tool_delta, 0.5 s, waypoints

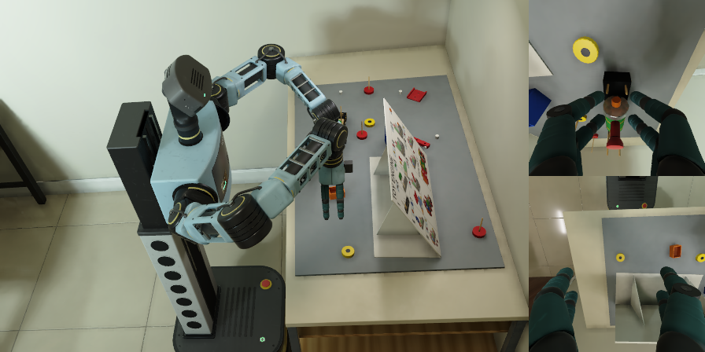R 39 1138 985, 0 100 0, 6 0 100, 112, tips 19 -66 131, 19 66 131, -19 66 131, -19 -66 131. L 62 1339 1412, 8 91 42, -98 0 18, 33, tips 19 25 131, 19 -24 131, -19 -24 131, -19 24 131. Base. Camera 2213, -9 72 68, 99 13 0

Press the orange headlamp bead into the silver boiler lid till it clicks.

L453505456478518442577t500538499i500461499m500461499r500539499 B500500500
